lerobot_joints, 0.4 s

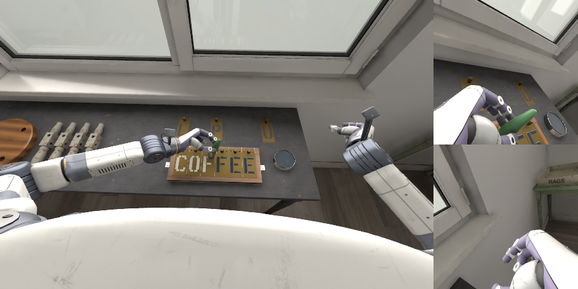R joints -14 55 -4 128 -3 -70 133, 498 -400 957, 74 20 -64, 26 -96 0, 21, tips 15 22 124, 15 72 125, 6 43 74, -10 40 66, -22 39 60. L joints 32 53 -73 111 45 -9 80, 432 38 876, -16 -88 -44, -99 12 11, 15, tips 15 -31 124, 24 -60 126, 5 -61 125, -10 -43 56, -22 -42 51. Torso joints 745. Base. Head 4 60. Camera 116 4 1439, 50 4 -87, 7 -100 0
{"right_j1.pos": -14.4, "right_j2.pos": 54.6, "right_j3.pos": -4.2, "right_j4.pos": 128.3, "right_j5.pos": -3.4, "right_j6.pos": -69.8, "right_j7.pos": 132.7, "right_grip.pos": 22, "right_thumb_x.pos": 14.8, "right_thumb_y.pos": 21.6, "right_thumb_z.pos": 124.5, "right_index_x.pos": 15.3, "right_index_y.pos": 72.1, "right_index_z.pos": 125.3, "right_middle_x.pos": 6.4, "right_middle_y.pos": 43.1, "right_middle_z.pos": 74.4, "right_ring_x.pos": -9.7, "right_ring_y.pos": 40.3, "right_ring_z.pos": 66.3, "right_little_x.pos": -21.7, "right_little_y.pos": 39.2, "right_little_z.pos": 59.6, "left_j1.pos": 31.6, "left_j2.pos": 52.6, "left_j3.pos": -72.7, "left_j4.pos": 111.1, "left_j5.pos": 45.4, "left_j6.pos": -8.8, "left_j7.pos": 80.2, "left_grip.pos": 15, "left_thumb_x.pos": 15.3, "left_thumb_y.pos": -31.3, "left_thumb_z.pos": 124.4, "left_index_x.pos": 24.4, "left_index_y.pos": -60.1, "left_index_z.pos": 125.6, "left_middle_x.pos": 5.5, "left_middle_y.pos": -61.5, "left_middle_z.pos": 125.0, "left_ring_x.pos": -10.0, "left_ring_y.pos": -43.1, "left_ring_z.pos": 55.8, "left_little_x.pos": -21.7, "left_little_y.pos": -41.7, "left_little_z.pos": 51.3, "t1.pos": 744.7, "forward.pos": 0.0, "left.pos": 0.0, "turn_left.pos": 0.0, "pan.pos": 4.1, "tilt.pos": 60.1}

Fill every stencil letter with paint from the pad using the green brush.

{"right_j1.pos": -14.5, "right_j2.pos": 54.7, "right_j3.pos": -4.1, "right_j4.pos": 128.4, "right_j5.pos": -3.4, "right_j6.pos": -69.8, "right_j7.pos": 132.8, "right_grip.pos": 22, "right_thumb_x.pos": 14.9, "right_thumb_y.pos": 21.1, "right_thumb_z.pos": 124.4, "right_index_x.pos": 14.9, "right_index_y.pos": 72.6, "right_index_z.pos": 125.3, "right_middle_x.pos": 6.4, "right_middle_y.pos": 43.2, "right_middle_z.pos": 74.6, "right_ring_x.pos": -9.7, "right_ring_y.pos": 40.3, "right_ring_z.pos": 66.4, "right_little_x.pos": -21.3, "right_little_y.pos": 39.1, "right_little_z.pos": 58.9, "left_j1.pos": 32.8, "left_j2.pos": 54.6, "left_j3.pos": -73.7, "left_j4.pos": 112.2, "left_j5.pos": 46.8, "left_j6.pos": -8.5, "left_j7.pos": 80.0, "left_grip.pos": 0, "left_thumb_x.pos": 16.3, "left_thumb_y.pos": -52.1, "left_thumb_z.pos": 116.7, "left_index_x.pos": 22.1, "left_index_y.pos": -48.9, "left_index_z.pos": 121.6, "left_middle_x.pos": 5.9, "left_middle_y.pos": -52.7, "left_middle_z.pos": 121.2, "left_ring_x.pos": -10.2, "left_ring_y.pos": -43.4, "left_ring_z.pos": 55.5, "left_little_x.pos": -21.2, "left_little_y.pos": -41.2, "left_little_z.pos": 51.8, "t1.pos": 744.4, "forward.pos": 0.0, "left.pos": 0.1, "turn_left.pos": 0.0, "pan.pos": 4.1, "tilt.pos": 60.1}
